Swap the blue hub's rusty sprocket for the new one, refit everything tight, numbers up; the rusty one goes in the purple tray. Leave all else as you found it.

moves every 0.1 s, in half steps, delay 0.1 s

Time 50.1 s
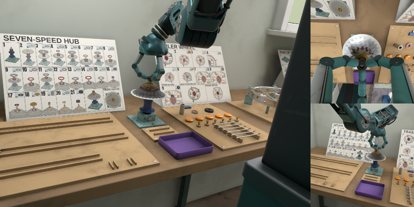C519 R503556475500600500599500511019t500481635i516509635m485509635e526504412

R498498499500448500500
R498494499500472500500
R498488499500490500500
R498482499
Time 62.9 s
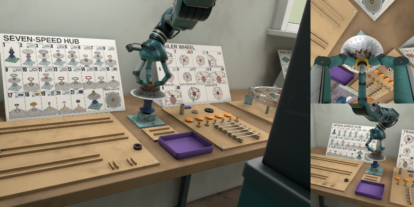C519 R503560476500600500572500569034t500474636i522513636m479512636e523490423

R500504500500526500500t500498500i502501500m498501500
R500502500500570500500t500497500i503502500m498501500
R501500498500598500500t500496500i503502500m497502500
R501498498500610500500t500498500m497502500
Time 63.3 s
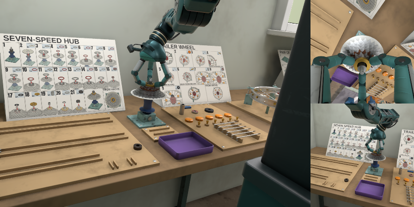C519 R503561476501600500588500547039t500471636i524514636m477513636e524493421

R501500498502612501500
R498500499502612501500i501501500
R498500499502612501500t500499501i499499501m501500501
R498500499501612498500t500503501i496498501m503498501
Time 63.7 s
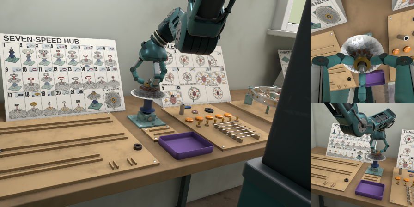C519 R503561475500600499594500466044t500469636i526515636m474515636e526509406

R498500499501610498500i496498500
R498500499502592501500t500505500i496498500m504498500
R498500499502568501500t500504500i499500500m503498500
R500502500501522498500t500500499i498499499m502499499
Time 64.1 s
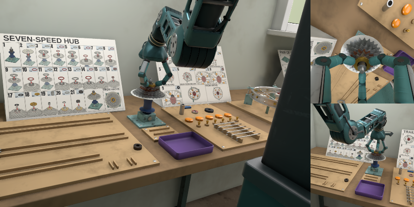C519 R503561475499600500547500412036t500473637i522513637m478513637e523515397

R500502500501474498500t500501498i495497497m504498497
R500502500498432499500t500502498i494497497m505497497
R499502502498402499500t500503499m504498499
R499500502500390500500
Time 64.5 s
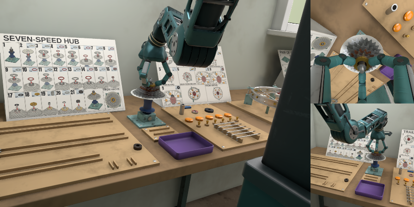C519 R503561475501600500569499428034t500474635i522513636m479512635e524515397

R499502502499388502500t500504499i493496497m505497498
R499502502499388502500i493495496
R499502502500388500500t500505499i492495496m506496497
R497502501498390499500t500505498i491494495m507496496
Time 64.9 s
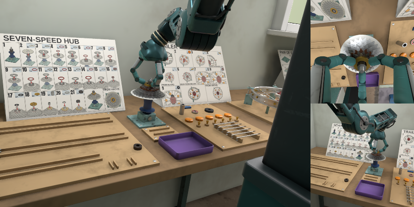C519 R503561475500600501600500502034t500474636i522513637m479512636e526507408

R497502501498392499500i492495495
R497502501497408501500t500502499i496498498m503498498
R498502499498428499500t500499500i501500500m500500501
R496502498498456499500m499501500
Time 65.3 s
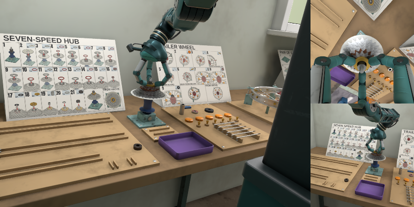C519 R503561476499600500573500568034t500474636i522513637m479512636e524490422

R497502496498482499500t500498500i502501500m498501500
Rt500497500i502501500m498501500
R501502498t500496500i503502500m497502500
Rt500498500i503502500
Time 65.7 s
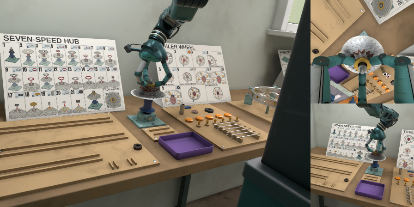C519 R503561475499600500563501577039t500471636i524514637m477514636e522482427

R502500501501500498500
Rm499501500
Rt500500501
hold
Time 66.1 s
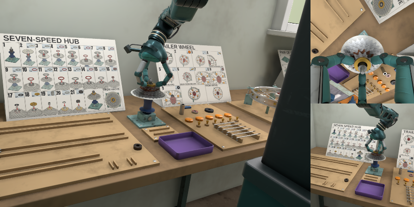C519 R503561475500600500563500577044t500470636i527515637m474515636e522482427

R500498500500512500500
R500498500500528500500
R501500498500556500500
R500500500500586500500
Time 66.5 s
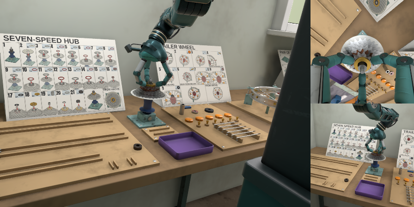C519 R503561476501600500574500567044t500469637i527515637m474515636e522487424

R501500498500604500500
R501500498502610501500
R499500497502612501500
R498500499500610500500t500501500i499500500
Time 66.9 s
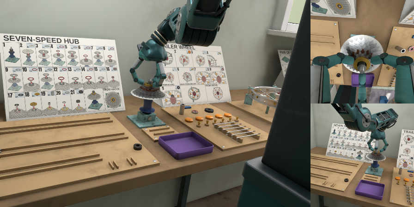C519 R503561476501600500600499496045t500469637i527515637m474515636e526504411

R498500499500610500500t500506500i495497500m504498500
R498500499502612501500
R498500499502602501500i495497500m504498500
R498500499501584498500t500499499i499499499m501500499
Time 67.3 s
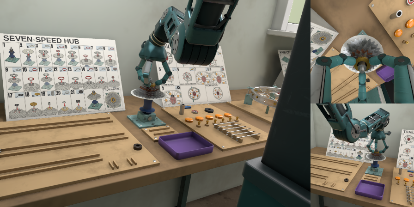C519 R503560476500600500565500424036t500474637i523513637m477513636e524514399

R500502500501542498500t500501498i497498497m503498498
R501502498500488500500
R501502498500442500500t500503499i496498498m503498499
R501502498498410499500t500504499m504498499
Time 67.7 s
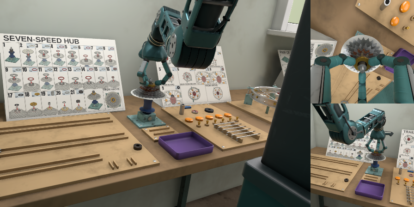C519 R503560475500600500552500415034t500474636i521512635m478513635e523516396

R501502498498392499500i495497498m505497498
R500502500500388500500t500505498
R500502500499388502500i494496497m506496497
R500502500497388501500t500506498
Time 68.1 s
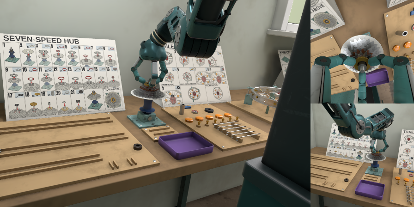C519 R503560476501600501594499466034t500474636i521512636m478513636e526510404

R500502500497388501500i493496496m508495496
R500502500498390499500t500507497
R500502500498404499500t500503499i496498498m504498498
R500502500497428501500t500499500i500500501m500500499
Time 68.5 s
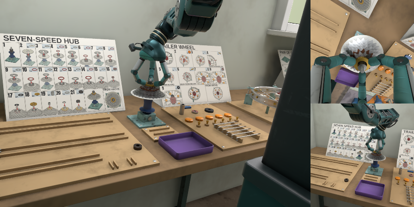C519 R503560476501600501584499554034t500474636i521512636m478513636e524496418

R500502500499470502500i501501500m499501500
R500502500500518500500t500498500i502501500m498501500
R501502498501560498500t500497500i503502500m498501500
R501500498501590498500t500496500i503502500m497502500
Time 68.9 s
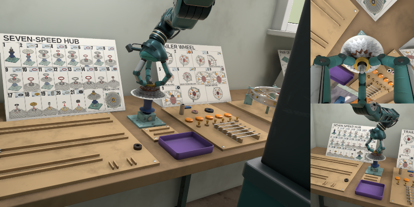C519 R503561476500600500578500562037t500472636i523513636m477513636e523489423

R499500497500606500500
R498500499501610503500t500499500i502501500
R498500499502612501500m499501501
R500500500500610500500t500499501i500500501
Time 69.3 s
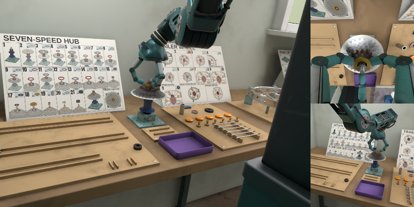C519 R503561476500600500599500489043t500469636i525515636m474515636e526505410

R498500499500610500500t500503501i496498501m504498501
R498500499502610501500
R498500499503596499500t500504500i496497500m504497500
R498500499501572498500t500505500m503498500
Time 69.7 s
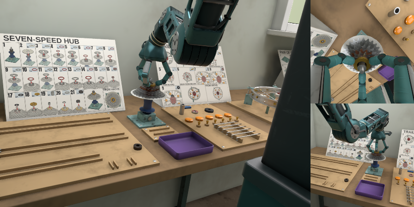C519 R503561476500600500560500420037t500472637i523513637m477513637e524514399

R498500499500530500500i499500500m501500500
R498502499500482500500t500500499i496498498m503498498
R498504499498440499500t500501498i494497497m505497497
R498504499498408499500t500501498
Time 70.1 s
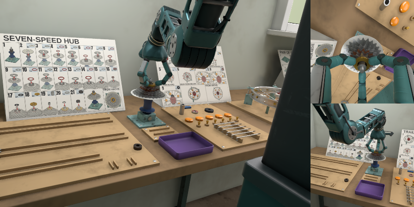C519 R503560475500600500552500415034t500474636i522513637m479512636e523516396

R498502499500392500500
R498502499499390502500m504498499
R500502500499390502500
R498502499499388502500
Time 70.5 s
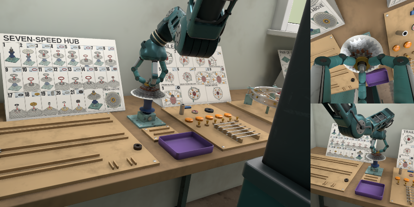C519 R503560476501600500597499476034t500473636i522513636m479512636e526510404

R498502499500390500500
R498502499498390499500
R498502499498404499500t500501500i498498499m501499499
R498502499498426499500t500499500i499500500m499500500
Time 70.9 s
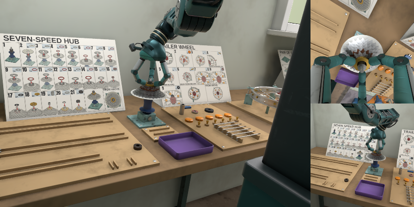C519 R503560476500600500584499554034t500473636i522513636m479512636e525496418

R498502499500468500500i501500500
R499502497500518500500t500498500i502501500m498501500
R501502498500562500500t500497500i503502500m498501500
R503502499500592500500t500496500i503502500m497502500
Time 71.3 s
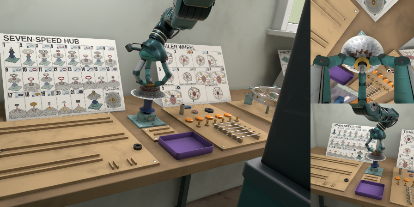C519 R503560475500600500578500563038t500472636i524514636m477513636e523490423

R502502501500608500500t500498500i503502500
R500500500500612500500i502501500m497502500
R498500499502612501500
R498500499503610499500t500499500m500500501
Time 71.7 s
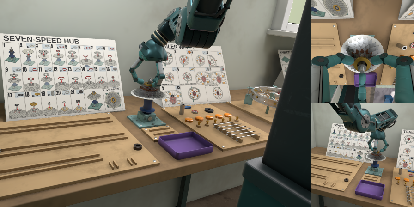C519 R503561475500600499600500499044t500469636i527515636m475515636e526505410

R500500500501610498500t500503500i496498500m504498500
R500498500500610500500t500503501
R498500499502596501500t500503501i496498500m504497500
R497500501503572499500t500504500i496498500m503498500
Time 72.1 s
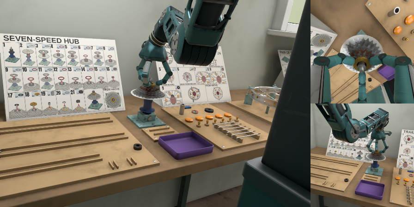C519 R503560475500600499560499420038t500472636i524514636m477513636e524514399

R499500502503530499500t500504500
R499500502500484500500t500500499i498499499m502499499
R500502500498440499500t500501498i496498497m505497497
R502502501498408499500
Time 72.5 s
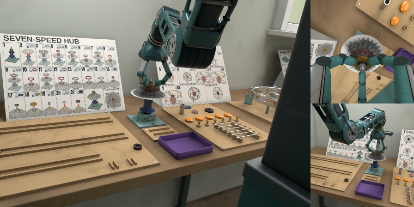C519 R503560475500600500552500415035t500474636i522513637m478513636e523516396

R499502502500394500500
R499502502500390500500
R499502502499388502500t500502499i495497497
R499502502499388502500t500503499m505497498
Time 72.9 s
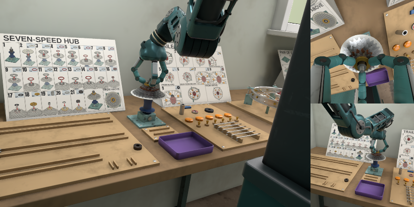C519 R503560475501600500597499476034t500474635i522513636m479512635e526510404

R499502502499388502500i494496497
R497502501497388501500t500504499
R497502501497402501500t500502500i497498499m503498499
R497502501497424501500t500499500i501500500m501500500
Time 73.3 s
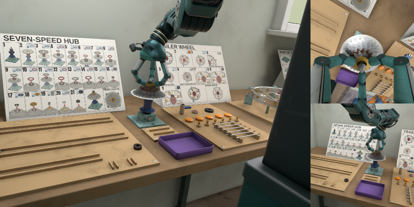C519 R503560476500600500584499554034t500474635i522513636m479512636e525496418

R496502498498454499500m499500500
R496502498500480500500t500498500i502501500m498501500
Rt500497500i503501500m498501500
R499500497t500497500i503502500m497502500
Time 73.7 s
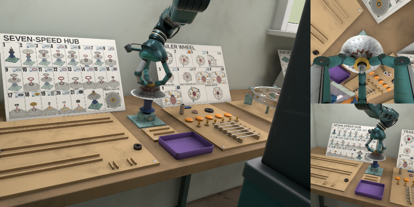C519 R503561476500600500566500575037t500472635i523513636m477513635e522485426

hold
hold
R500500500500502500500m498501500
R502498501500516500500t500500501m499501501
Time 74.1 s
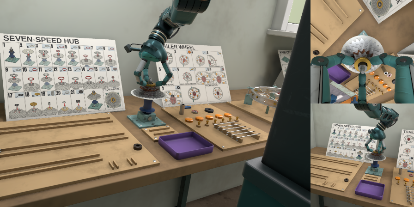C519 R503561475500600500566500575043t500470635i526515636m475515636e522485425

R502498501500536500500t500500501i501500500
R501500498500566500500
R501500498500594500500
R501500498500608500500
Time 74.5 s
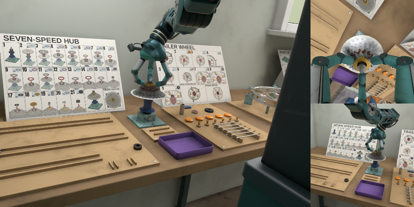C519 R503560476500600500589500546044t500469636i526515636m474515636e524494420

R501500498500610500500
R499502497500610500500
R498502499500610500500t500503500i498499500m502499500
R498500499500610500500t500506500i496498500m504497500
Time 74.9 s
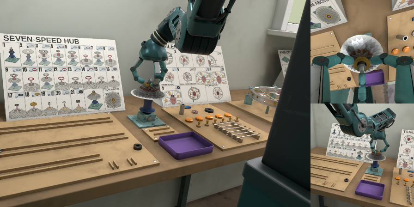C519 R503560475501600500597499477044t500469636i526515636m474515636e526509406

R498500499502608501500
R498500499503594499500t500504500i496498500m504498500
R498500499501570498500t500499499i499499499m501499499
R500502500500520500500t500502498i497498498m504498497
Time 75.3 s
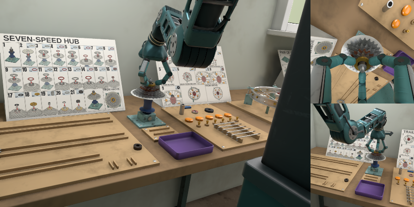C519 R503560476500600500548500412034t500474637i522513636m478513637e523515397

R501502498500466500500t500501499
R503502499500424500500t500503499i496498498m504498498
R503502499498400499500t500504499i495497498m505497498
R503502499498390499500
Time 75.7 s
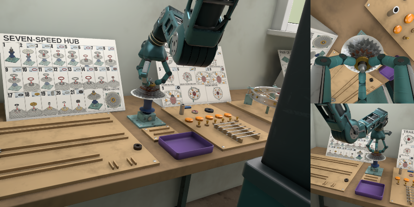C519 R503560475500600500572500431034t500474636i522513635m479512635e524515398

R503502499500386500500t500505498i494496497m506496497
R502502501499386502500i493496496m507496496
R502502501497386501500t500506498i492495496m508495496
R502502501497386501500m509495495
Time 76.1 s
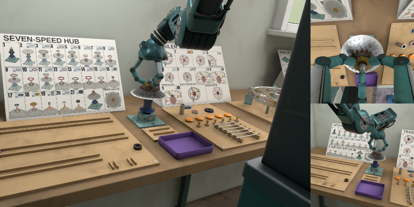C519 R503560475501600501600499506034t500474636i522513636m479512636e526506409

R501502503497390501500t500505498i493496496m507496496
R499502502497410501500t500502499i498499499m502499499
R500502500500440500500t500499500i501500500m499500500
R500502500500488500500t500498500i501501500m499501500
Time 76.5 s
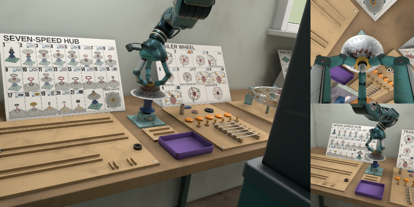C519 R503560475500600500575500566034t500474636i522513636m479512636e523489423

R500502500498534499500t500497500i502501500m498501500
R500502500498574499500t500497500i503502500m497502500
R501500498500600500500t500497500
R500498496502610501500i502501500m497502500
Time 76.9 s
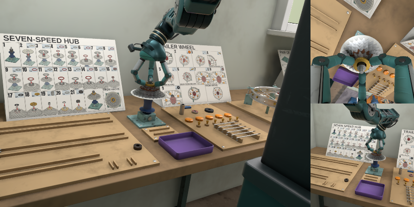C519 R503561476501600500590499543040t500471636i524514636m476514636e524494420

R499500497502610501500t500499501i502501501
R498500499499610502500m498501501
R498500499500612500500t500501501i498499501m502499501
R498500499500612500500t500503500i496498500m504498500
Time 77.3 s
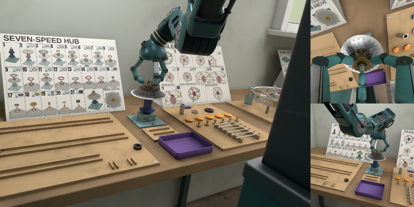C519 R503560476500600499593499462044t500469636i526515637m474515636e526509406

R498500499502608501500t500505500i495497500
R500500500503588499500t500505500i496498500m504498500
R498500499501558498500t500504500
R499502497500510500500t500499499i498499498m501499499
